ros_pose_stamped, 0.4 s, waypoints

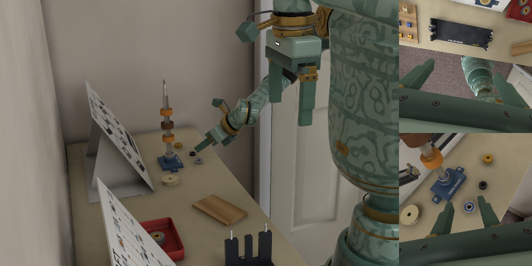R 421 -395 69, 55 -52 -65, -69 -72 0, 44. L 420 278 419, 1 -1 -100, 1 -100 1, 110. Base. Camera 722 959 671, -20 -91 -37, -97 23 -4
right_pose: {position: {x: 0.4208, y: -0.3947, z: 0.0694}, orientation: {x: 0.844, y: -0.337, z: 0.388, w: 0.155}}
right_gripper: {position: 0.0444}
left_pose: {position: {x: 0.4201, y: 0.2784, z: 0.4191}, orientation: {x: 1.000, y: 0.004, z: 0.003, w: 0.003}}
left_gripper: {position: 0.1100}
base: {forward: 0.0000, left: 0.0000, turn_left: 0.000}

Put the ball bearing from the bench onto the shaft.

right_pose: {position: {x: 0.4333, y: -0.4071, z: 0.0315}, orientation: {x: 0.844, y: -0.337, z: 0.388, w: 0.154}}
left_pose: {position: {x: 0.4205, y: 0.2782, z: 0.4189}, orientation: {x: 1.000, y: 0.004, z: 0.003, w: 0.003}}
base: {forward: 0.0001, left: 0.0002, turn_left: 0.000}
